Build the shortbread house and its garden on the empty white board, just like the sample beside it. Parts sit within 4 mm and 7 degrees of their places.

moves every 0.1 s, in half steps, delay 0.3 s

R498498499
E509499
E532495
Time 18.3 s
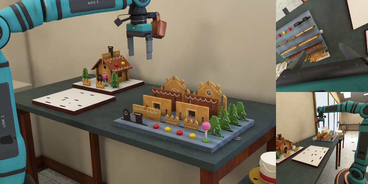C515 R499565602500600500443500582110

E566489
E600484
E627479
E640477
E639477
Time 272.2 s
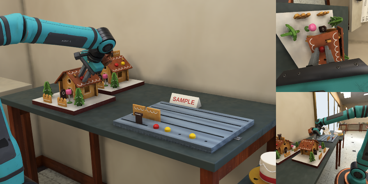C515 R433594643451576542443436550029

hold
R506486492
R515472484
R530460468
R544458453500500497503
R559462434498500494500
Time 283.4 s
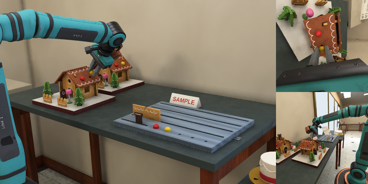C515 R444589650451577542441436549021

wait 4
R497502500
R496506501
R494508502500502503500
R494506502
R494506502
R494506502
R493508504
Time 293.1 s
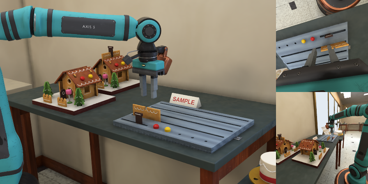C515 R507597552499600501427499568037

R502540490
R499520499
hold
hold
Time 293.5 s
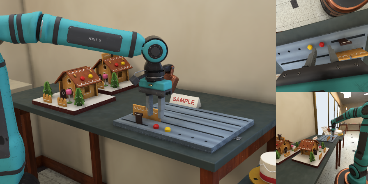C515 R510610545499600500426499567037

hold
R497498500
hold
R496498501
R497498503
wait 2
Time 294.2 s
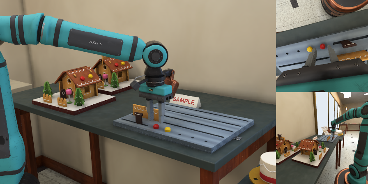C515 R510612544500600500426500567037

hold
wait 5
R496506501
R496514501
R496520501
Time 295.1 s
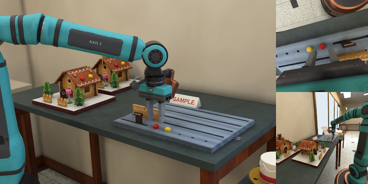C515 R510612545500600500426500567037

R499522501
R499520501
R499516501
hold
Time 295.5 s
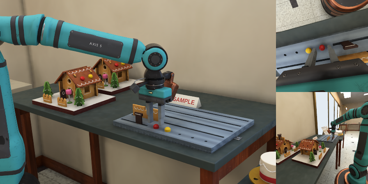C515 R510615545500600500426500567037

hold
hold
R497498500500498500483
hold
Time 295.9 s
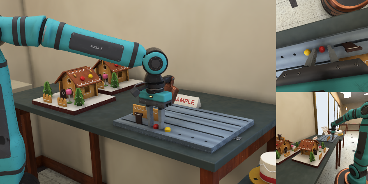C515 R510618545500600500426500567037

hold
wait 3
R499484499
R497470500
R494454502
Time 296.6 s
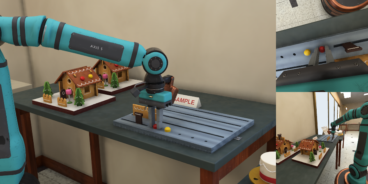C515 R510618545499600500425500566020

R490446509
R477436523499500499500
R465428539497500497500
R448424556495500494500
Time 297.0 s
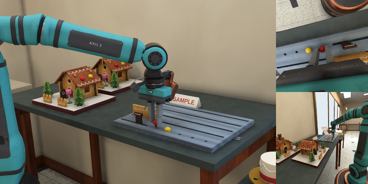C515 R510612545499600500425500566020

R436424570493500493500
R430428578494500490500
R426434582494500490500
R424440583492500488500
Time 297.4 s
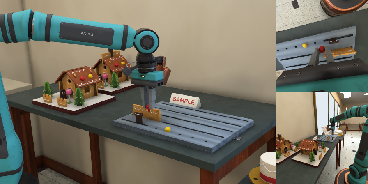C515 R503600553502600498425503566020

R423446587491500490500
R423450587491500490500
R421454589489500488500
R423460587489498488500
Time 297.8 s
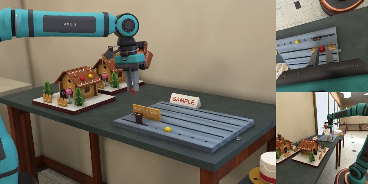C515 R490588568509599492426512566020

R423462587489498488500
R422468587489498488500
R422470587491500487500
R420474588490500485500
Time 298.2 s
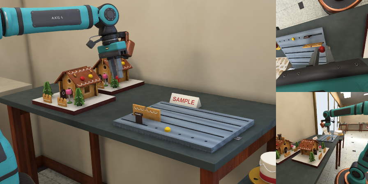C515 R476580584517597485427523564020

R422476590488500486500
R420480591488500486500
R420482594488500486500
R417486594488498486500
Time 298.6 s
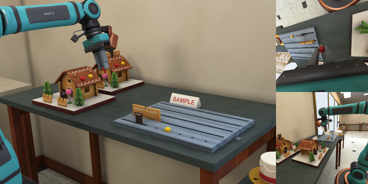C515 R461574600526594478429534562020

R417488597487498488500
R417492596488500489500
R416496596490500488500
R416500596490500488500
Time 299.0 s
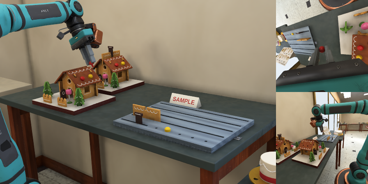C515 R447571617535589471432545558020

R416504596490500488500
R418512597489500491500
R418516597489500491500
R418524595491500492500
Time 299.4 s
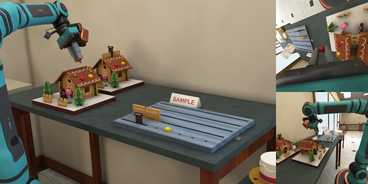C515 R432570635542584465437555555020

R419530593492500494500
R428540585495500494500
R439546573496500495500
R459552551
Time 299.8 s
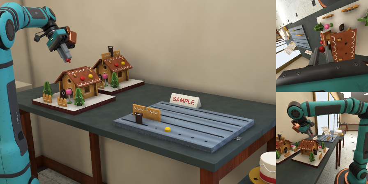C515 R415574655548578460440562551020

R479552528
R498546507
R509534495
R508520491
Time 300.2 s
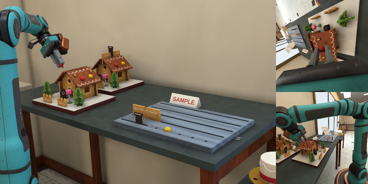C515 R407582666549576458442565549020

R505508493
hold
hold
R500498497
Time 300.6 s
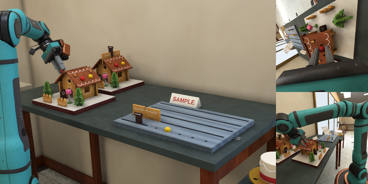C515 R408589665549576458442565549020

hold
hold
hold
R502496496
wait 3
R500498497
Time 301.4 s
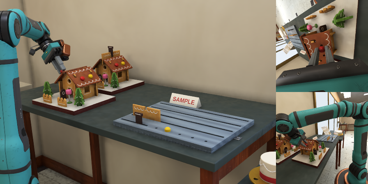C515 R408589665549576458442564550020

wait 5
R500498494
R502502493501500502500
R504504492
R505506493
R505506493501500502500
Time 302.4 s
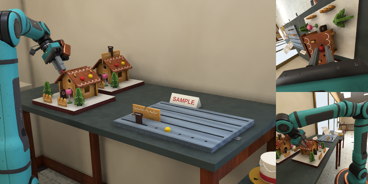C515 R408589665549576458442564550020

R505506493
R505506490
R504506492
R505506493
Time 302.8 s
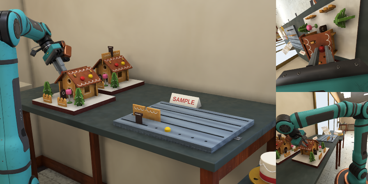C515 R409591664548577459441563550020

R505506493
R506506492
R505506490
hold
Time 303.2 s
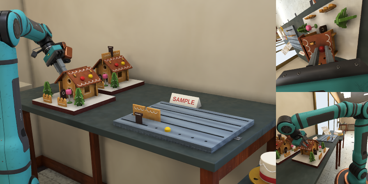C515 R410592663548577459441563550020

hold
hold
hold
R500498497
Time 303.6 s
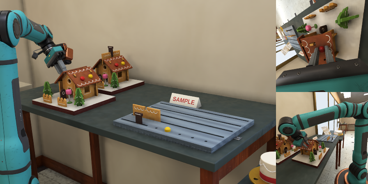C515 R411593662548577459441563550020

hold
hold
hold
R500498497500500500512
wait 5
R493486504
R485472510
R479454512
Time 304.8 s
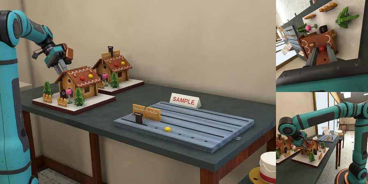C515 R411594662548577459441563550032

R481442508
R494436492503500500500
R512438474503500503504
R537444448504500505500
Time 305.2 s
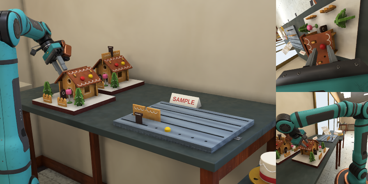C515 R408588664548577459441563550032

R554450428505502506500
R568460413505502506500
R574468405506500508500
R580478402509500508500
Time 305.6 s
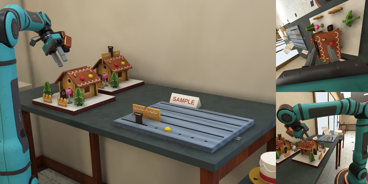C515 R413577657546580461439561552036

R581482401511500509500
R583488403511500509500
R581492404509500511500
R581496404509500511500
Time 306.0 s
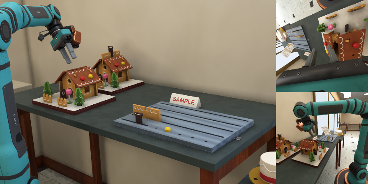C515 R426573642542583464437555554036

R582498402509500511500
R583500404512500511500
R583502404512500511500
R582506405512500511500
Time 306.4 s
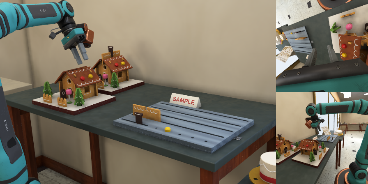C515 R441572625535588469433547558036

R582508405511500512500
R581508408511500512500
R580512409511500512500
R578514410511500512500
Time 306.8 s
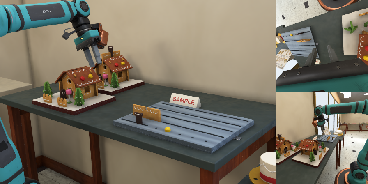C515 R456573607528593476430537561036

R578516410511500512500
R580518409511500512500
R581520408509502511500
R583524406509502511500
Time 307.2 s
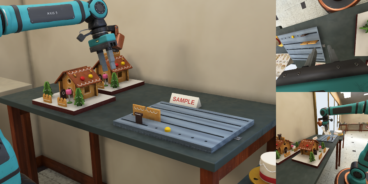C515 R471575591520596483427526564036

R582526406509500511500
R581530407509500510500
R582534409509500510500
R581538410508502509500
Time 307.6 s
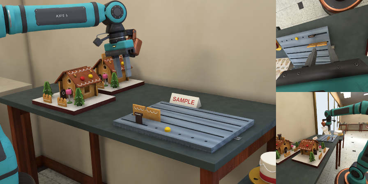C515 R485579574512599489426516566036

R580544410508500509500
R577550412507500507500
R576558414507500507500
R570566422504500507500
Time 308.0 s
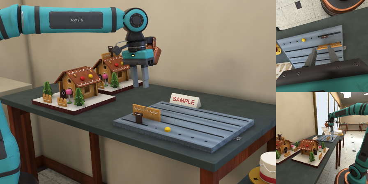C515 R502586556505600496426506567036

R562574431502500506500
R545576449
R529574466
R514558482
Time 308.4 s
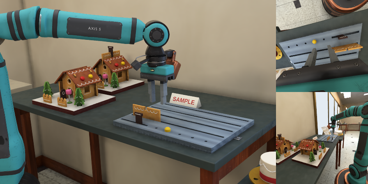C515 R514596542500600500425500567036

R505542493
R499524499
hold
hold
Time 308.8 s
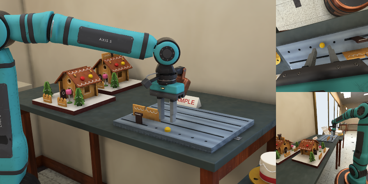C515 R520609536499600500425499567036

hold
hold
R499498501
R497498503
R496498504
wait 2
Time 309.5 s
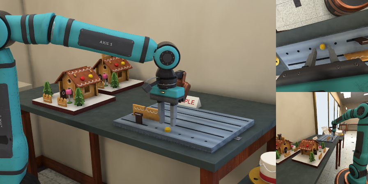C515 R520612536500600500425500567036

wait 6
R499504501
R499512501
R499520501501502499500
R497522500
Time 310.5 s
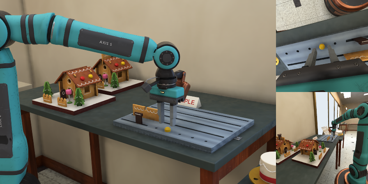C515 R519612537500600500425500567036

R497518500
R497514500
hold
hold
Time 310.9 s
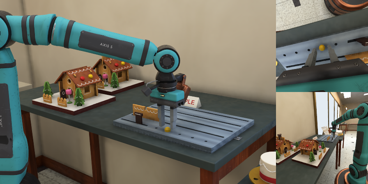C515 R519615537500600500426500567036

hold
R499498501500500500483
hold
hold
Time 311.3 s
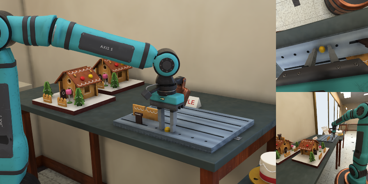C515 R519617537500600500426500567036

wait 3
R497484500
R496468501
R493452504
R488446514
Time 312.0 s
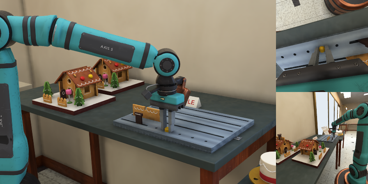C515 R520617537500600500426500567020

R473440530499500499500
R459436550497500497500
R441434569496498496500
R431438584495498494500
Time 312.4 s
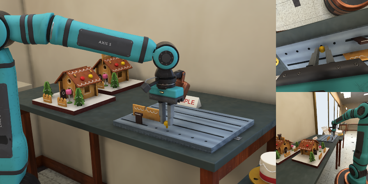C515 R519611537500600501426500567020

R423444591493500493500
R423450593492500491500
R421454595492500488500
R423458596492500488500
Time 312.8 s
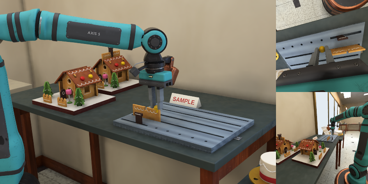C515 R510599549502600498426503567020

R421462598492500488500
R421464598491500490500
R421466598489500488500
R421468598489500488500
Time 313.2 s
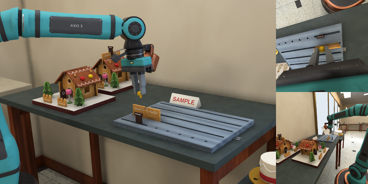C515 R496591566509599492426512566020

R421470598491498487500
R420472599491498487500
R421472600491500487500
R420476600489500488500
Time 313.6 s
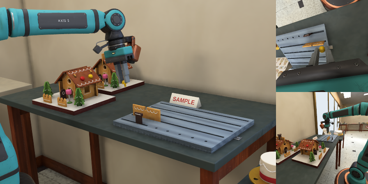C515 R481585584517597485428523565020

R422478602489500488500
R420478600488500487500
R422480601488500487500
R422482602488500487500
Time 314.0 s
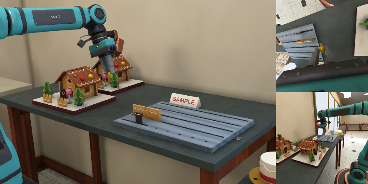C515 R467580602526594479430533563020

R420484603489500488500
R420484603489500488500
R419488601491500490500
R420490603491500490500
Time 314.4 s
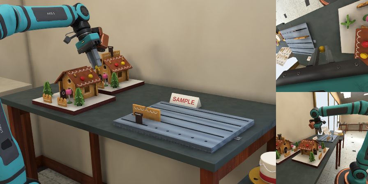C515 R451576623535589471434546559020

R420494603491500490500
R421496604489500491500
R421500604489500491500
R421504604491500492500
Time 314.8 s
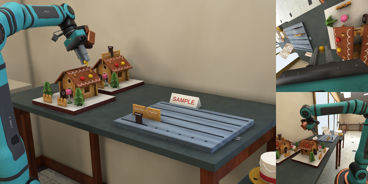C515 R438574640541585466437553556020

R426512600493500492500
R433520593495500494500
R447532576496500495500
R462540557
